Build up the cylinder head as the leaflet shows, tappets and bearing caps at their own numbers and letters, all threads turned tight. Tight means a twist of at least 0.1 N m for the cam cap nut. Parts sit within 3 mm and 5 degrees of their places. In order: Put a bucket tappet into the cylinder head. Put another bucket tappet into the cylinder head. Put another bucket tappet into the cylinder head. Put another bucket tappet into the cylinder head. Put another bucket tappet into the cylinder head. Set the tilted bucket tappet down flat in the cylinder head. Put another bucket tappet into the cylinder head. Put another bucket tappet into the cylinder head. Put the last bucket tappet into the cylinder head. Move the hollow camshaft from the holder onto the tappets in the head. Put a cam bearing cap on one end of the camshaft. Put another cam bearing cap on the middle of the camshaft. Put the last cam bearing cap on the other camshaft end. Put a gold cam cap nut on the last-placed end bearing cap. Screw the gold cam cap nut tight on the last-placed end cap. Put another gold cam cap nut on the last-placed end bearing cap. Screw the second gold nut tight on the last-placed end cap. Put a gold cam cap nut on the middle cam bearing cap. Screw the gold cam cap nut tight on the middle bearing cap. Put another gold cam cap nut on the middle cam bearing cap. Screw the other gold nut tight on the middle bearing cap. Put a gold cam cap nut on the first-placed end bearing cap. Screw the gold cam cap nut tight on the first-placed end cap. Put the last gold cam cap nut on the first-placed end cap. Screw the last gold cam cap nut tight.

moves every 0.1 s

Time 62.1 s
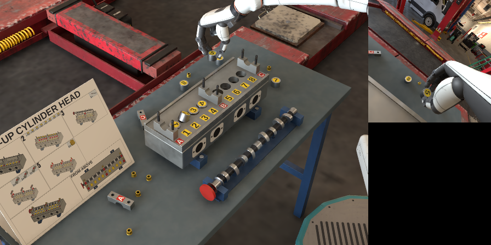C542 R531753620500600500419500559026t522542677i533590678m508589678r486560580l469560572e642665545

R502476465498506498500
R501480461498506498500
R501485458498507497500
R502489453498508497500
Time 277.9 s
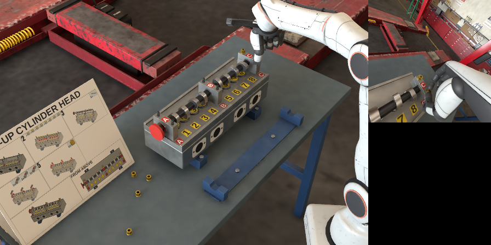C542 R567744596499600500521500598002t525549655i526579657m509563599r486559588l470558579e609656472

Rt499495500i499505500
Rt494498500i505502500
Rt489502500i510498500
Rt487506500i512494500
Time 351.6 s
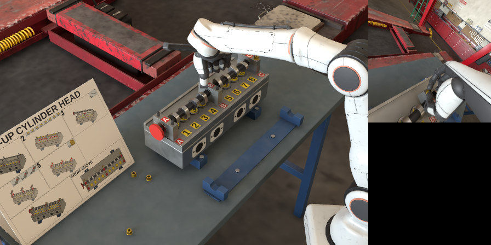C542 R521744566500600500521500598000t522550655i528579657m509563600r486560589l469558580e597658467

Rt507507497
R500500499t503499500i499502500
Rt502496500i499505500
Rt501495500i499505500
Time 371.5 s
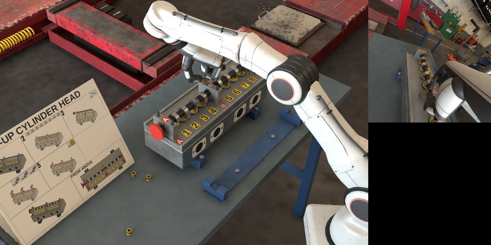C542 R521743565499600501598501519001t522551655i526582657m509564589r486561580l469559572e569682488

R497487495500499499500t499497500i499503500
R492479490500497500500t500494500i499506500m500499503r500499502l500499502
R485480481500494500500t501490501i498511499m500498509r500497505l501498505
R478486473500492500500t502492500i499508499m500497511r500495506l502496506
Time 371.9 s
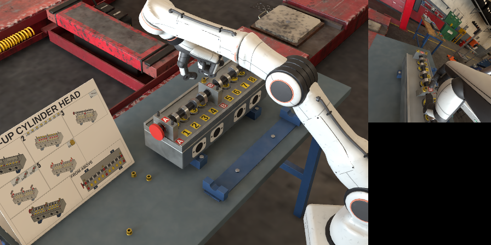C542 R517737561499600500597501524012t522544655i525590657m509563593r486560582l469558575e568681485

R469493466500490500500t502496500m500499510r500498508l501498507
R464498462500489500500m500500507
R462500459500488500500r500501505l500501504
R463500459500488500500m500501502r500500503l500500503
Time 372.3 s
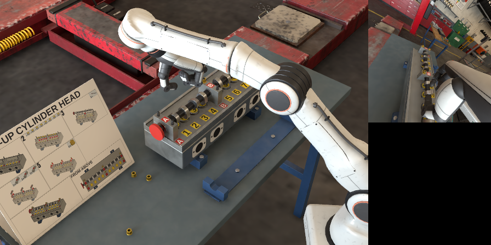C542 R504736548500600500593500537017t523539655i524594656m509561604r486558590l469556581e563681477

R463500459500488501500r500500503
R463500460500488501500m500500501r500499502
R462500460500488501500l501500501
R462500459499488501500
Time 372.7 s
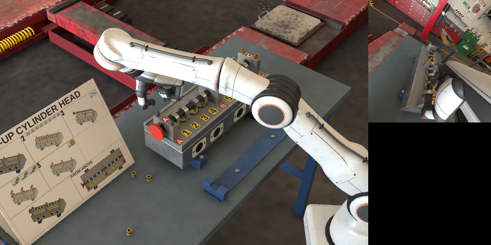C542 R485736528500600501584500555017t523540655i524594656m509562605r486557594l469556584e556685469

R463501460499488501500
R464502461500488501500
R468508464500489501500
R472515469499490501500
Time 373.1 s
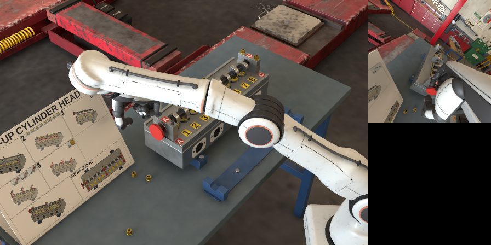C542 R469738511500600501573500569017t523540655i524594656m509562605r486557594l470556585e548693462

R479525478499493501500
R487534486500495501500
R494544494
R498549498
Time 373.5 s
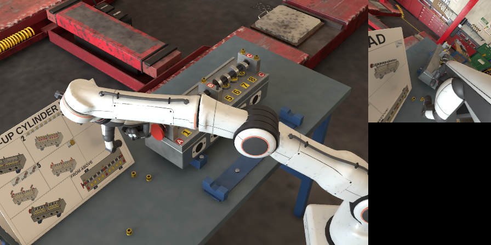C542 R463752504500600500567499575017t524540655i524594656m509562605r486557594l470556585e546696458

R500552501
R502550502
R507543504
R511536506
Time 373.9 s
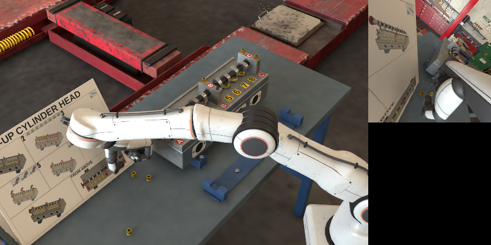C542 R462772504500600500567500574017t524540655i524594656m509562605r486557594l470556585e545696458

R511529506
R509523504
R505512502
R502503501
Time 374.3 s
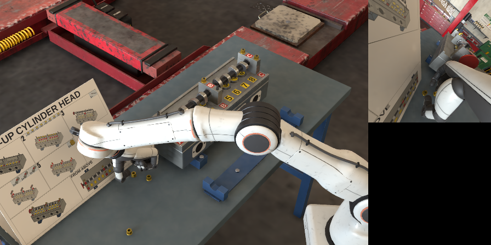C542 R466784506499600500567500574017t524540655i524594656m509562605r486557594l470556585e547694459

hold
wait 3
R501505501t501503499i500497500
R500510501499500500500t501505499i500495500
R500512501t501504500
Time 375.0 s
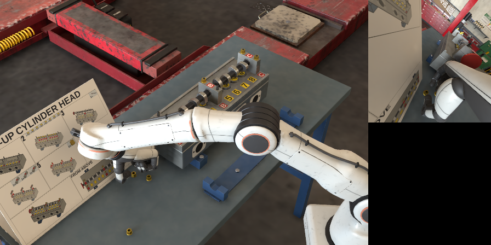C542 R466786506499600500567500574015t524541655i524593656m509562605r486557594l470556585e546696459

R500510501i500495500
R501507500500499500500t500501500i501495500
R501505500t500502500i501495500
R501502500t500503500i501495500
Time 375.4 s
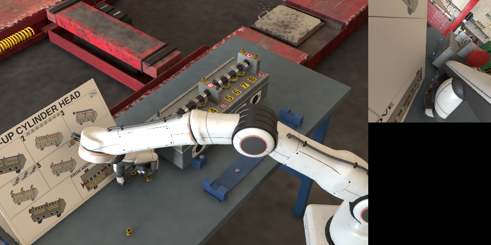C542 R466790507500600499566501575008t525545655i525587656m509561605r486557594l470556585e545697460

Rt500503500i500495500
Rt500504500i500495500
Rt500504500i500495500
Rt499500500i500498500
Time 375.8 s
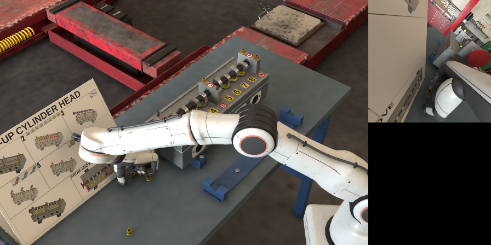C542 R466790507500600499566501575002t525548655i526581657m509561605r486557594l470556585e545697460

Rt500501499i500498499r500500499l500500499
Rt501503497i501496497m500500496r500501496l500500497
Rt501506497i501495497m500499495r500500496l501500496
Rm500500495r500500496l501501496
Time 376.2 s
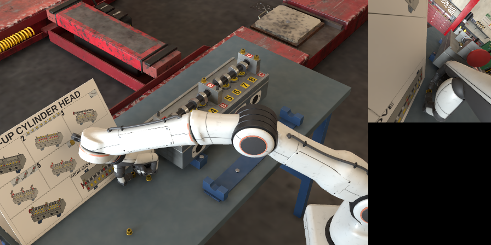C542 R466791507500600499566501575000t525549654i526580656m509561602r486557591l470556582e545697460

Rt500506498i501494498m500500495r500500496l501501496
Rm500500495r500500496l501501497
Rm500500496r500501496l500501497
Rm500500496r500501496l500501497
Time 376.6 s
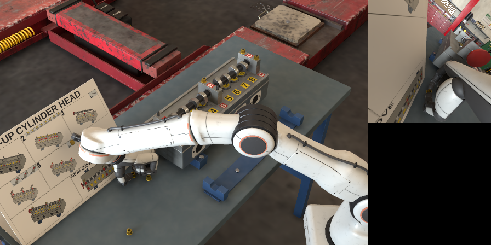C542 R466790507500600499566501575000t525549654i526580657m509561595r486557586l470557577e545697460

Rm500500496r500501496l500501497
hold
Rm500501497r499501497l500501497
hold
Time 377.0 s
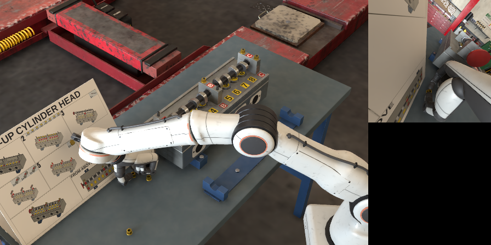C542 R466790507500600499566501575000t524549654i526580657m509562591r486558581l469559574e545697460

Rm500502498r499502498
R501492499
R499480497
R497466495
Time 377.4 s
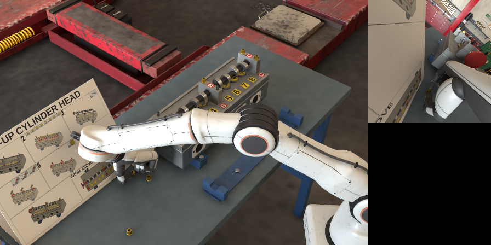C542 R466788506500600499566501575002t524549654i526580657m509564589r486560580l469559572e546696459

R497457494
R499451496
R500447498
R502444501
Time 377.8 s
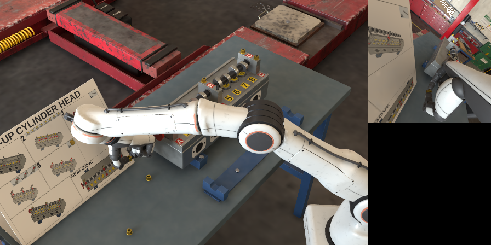C542 R464766504499600500566501575002t524549654i526580657m509564589r486560580l469559572e548692458

R504445502
R508448506500499499500
R512453509500498499500
R519459514500496500500
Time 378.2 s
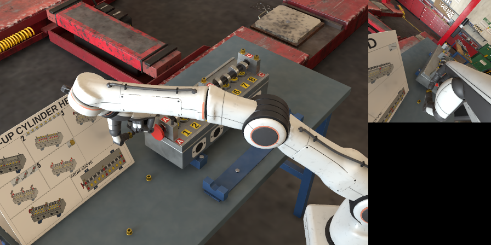C542 R467744506500600500565501576002t524549654i526580657m509564589r486560580l469559572e551688458

R526466519500494500500
R532473524500493500500
R535482527500493499500
R539490529500492499500
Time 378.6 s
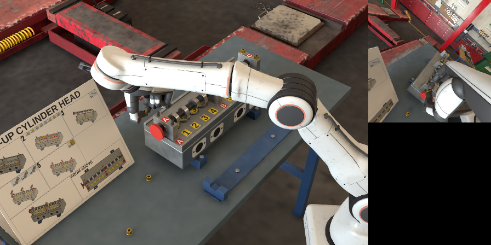C542 R480733516499600499557501582002t524549654i526580657m509564589r486560580l469559572e565673460

R542496532501491500500
R544499534501491500500
R545501534501491500500
R545502535501491500500
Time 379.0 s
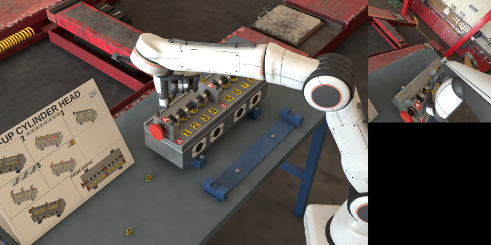C542 R498733530499600499545501589002t524549654i526580657m509564589r486560580l469559572e584661460

R545501534501491500500
R545502534501491500500
R545502534501491500500
R543504533501491499500
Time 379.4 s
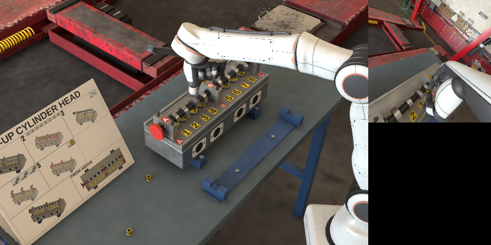C542 R517734545499600499532501595002t524549654i526580657m509564589r486560580l469559572e599655459

R540505530501492500500
R532507523501494500500
R523508517501495500500
R513507510
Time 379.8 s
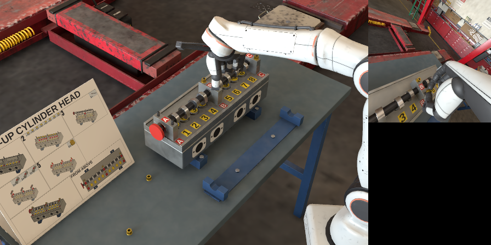C542 R531737555499600499521501598002t524549654i526580657m509564589r486560580l469559572e607653457

R505503504
R501501500
hold
hold
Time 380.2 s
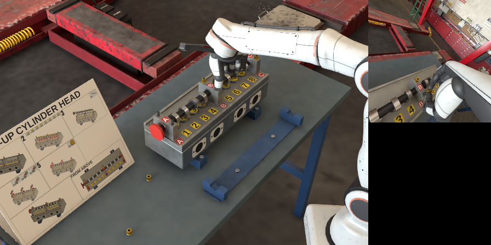C542 R533739557499600500521501598002t524549654i526579657m509564589r486560580l469559572e608653457

Rt501506498i501494496r500502499
hold
R500500500
R499502500501499499500
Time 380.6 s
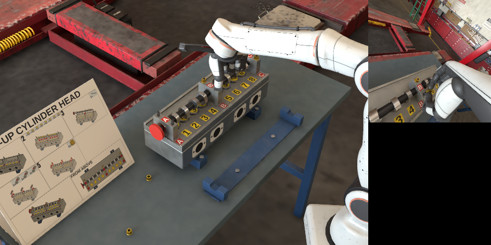C542 R533739557499600500521500598002t525549654i526580656m509564589r486561579l469559572e608653457

R498503500
R499502499
R500502499
R501503499
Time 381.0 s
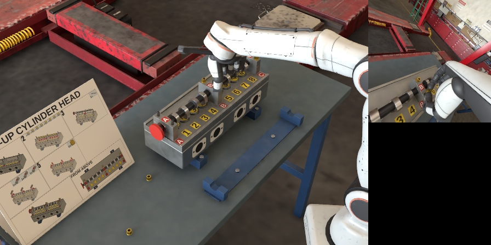C542 R532740557500600501520499598002t525549654i526580656m509564589r486561579l469559572e607653458

R501504500
R501504500
R501505499
R501505499
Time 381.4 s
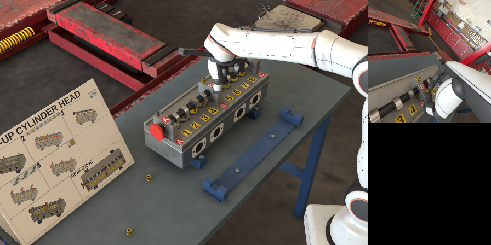C542 R532742557500600501520499598002t525549654i526579656m509564589r486561579l469559572e607653458

R500504500
R500501500
hold
hold
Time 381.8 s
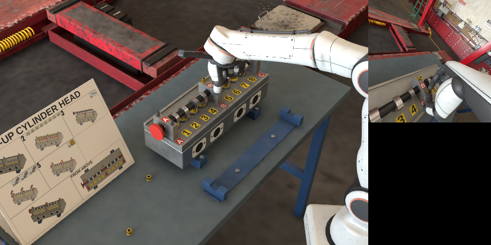C542 R532743557500600501520499598002t525549655i526579656m509564589r486561579l469559572e607654458

hold
Ri501494498m500500501r500500501l500500501
Rt500499499i500502499m500500502r500499502l500499502
Rt500495500i501505500m500499504r500499503l501499503
Rt496496500i503504500m500499504r500499503
Rt492499500i508501500m500500503r500500503l501500502
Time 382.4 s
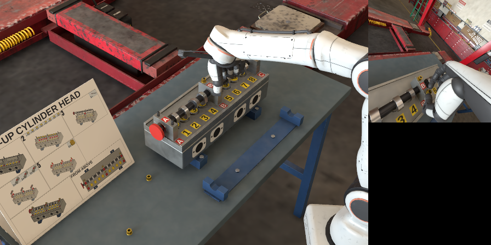C542 R532743557500600501520499598007t522545654i529584656m509563593r486560583l469558575e607654458

Rt488504500i510496500m500500503r500500502l500500502
Rt490506500i509495500r500500502
Rt495506500i503494500m500500502l501499502
Rt502507499i498493498r500499501
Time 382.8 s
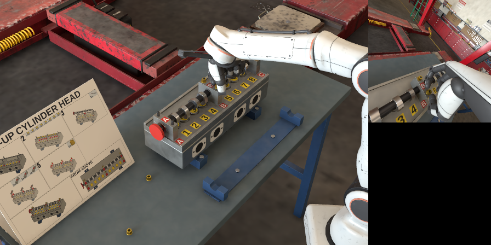C542 R532743557500600501520499598000t511551654i538577656m509563596r486560585l469557578e606654458

Rt506508498i495492497m500500501r500499501
Rt508506499i496494498m500500501
Rm500500501r500500501l500500501
Rt507505498i496496497m500500501
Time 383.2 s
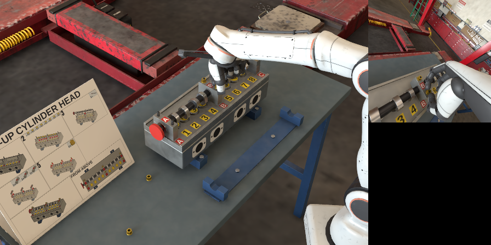C542 R532743557500600501520499598000t514552656i536575656m509563597r486559586l469557578e607653458

Rt507505497
Rt508505497i495496497m500500501
Rt508505497i495496497
Rt508506496i495496496
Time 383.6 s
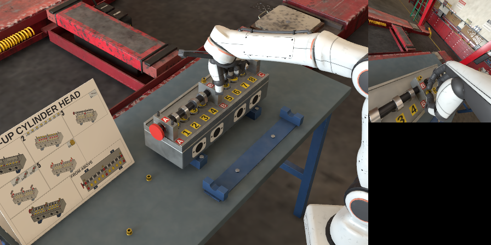C542 R532743557500600501520499598000t520549656i530578657m509563598r486559587l469557579e607654458

Rt508507496r500500501
Rt507507496i498494497
Rt504500499i499501500
Rt503497500i499503501
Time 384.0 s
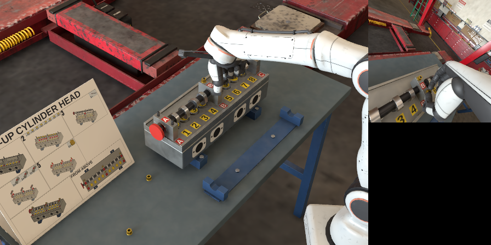C542 R532743557500600501520499598001t525548655i526579656m509563598r486559587l469557579e607653458

Rt501495499i499506500
Rt499496500i501504500
Rt493499500i505502500
Rt488503500i510497500
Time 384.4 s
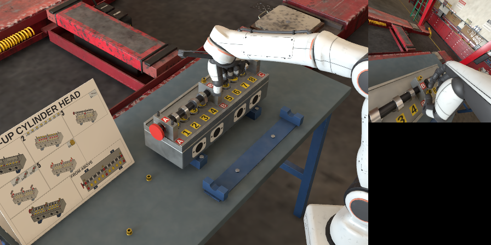C542 R532743557500600501520499598008t523544655i528584656m509563598r486559587l469557579e606654458

Rt487506500i511494500
Rt492507500i507494500
Rt499507500i501494499
Rt505508498i496493497
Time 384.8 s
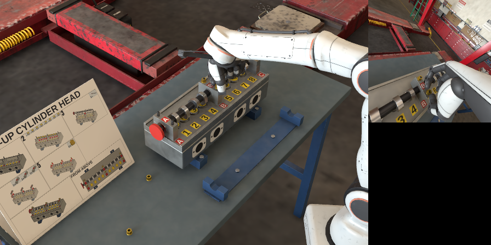C542 R532743557500600500520499598000t511553655i538576656m509563598r486559587l469557579e606654458

Rt507508498i495492497
Rt507505499i496495498
Rt508505498i496495497
Rt508505497i495495496
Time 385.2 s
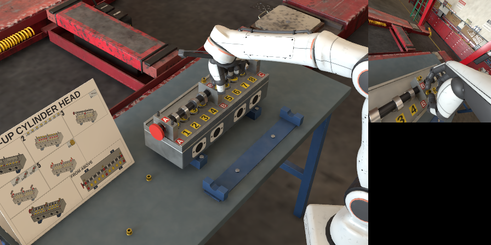C542 R532743557500600501520499598000t513552656i536576657m509563598r486559587l469557579e607653458

Rt509505496i495495496
Rt509506496i495495496
Rt509506496i495495496
Rt508507496i495494496
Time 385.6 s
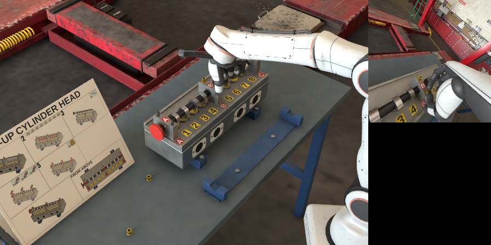C542 R532743557500600501520499598001t521549655i529579657m509563598r486559587l469557579e607654458

Rt507507496i497494496
Rt506508497
Rt502499500i500502500
Rt501496500i499505500
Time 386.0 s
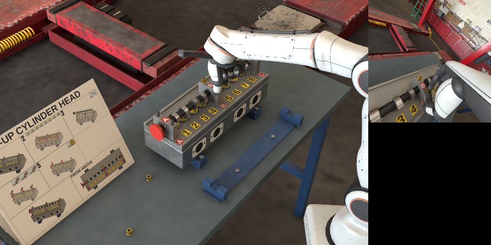C542 R532743557500600501520499598002t525548655i526580656m509563598r486559587l469557579e607654458

Rt500495500
Rt496497500i503503500
Rt490501500i509499500
Rt487505500i512496500
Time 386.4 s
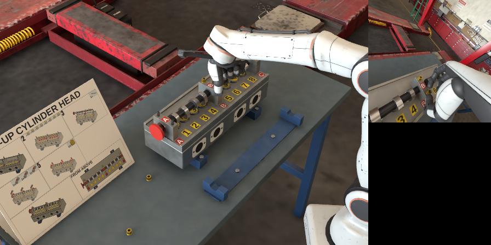C542 R532743557500600501520499598007t520545655i530584656m509563598r486559587l469557579e606654458

Rt489506500i509494500
Rt496506499i503494499
Rt503507499i497493498
Rt507509498i495492497
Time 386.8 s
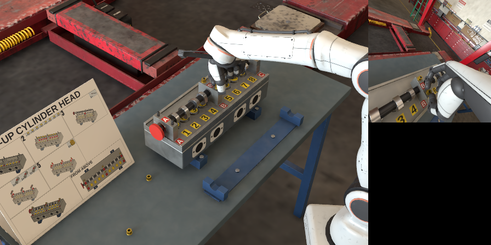C542 R532743557500600500520500598000t512553654i536574655m509563598r486559587l469557579e606654458

Rt507506499i496494498
Ri497496498
Rt507504498i496496498
Rt508504497i495496497
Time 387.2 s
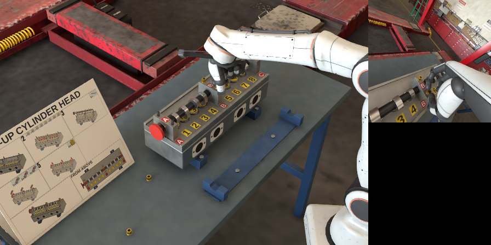C542 R532743557500600501520499598000t514552656i534575657m509563598r486559587l469557579e607653458

Rt509504497i495496497
Rt509505496i495496496
Rt509506496
Rt508507497i497495497
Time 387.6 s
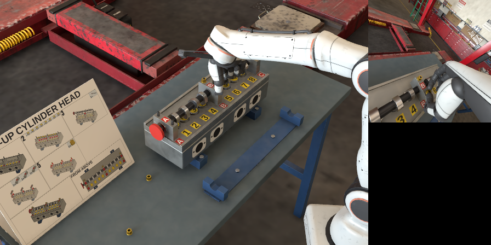C542 R532743557500600500520500598000t522549655i528578656m509563598r486559587l469557579e607654458

Rt507507497
Rt504500500i499502500
Rt502497500i499504500
Rt501495500i499506500
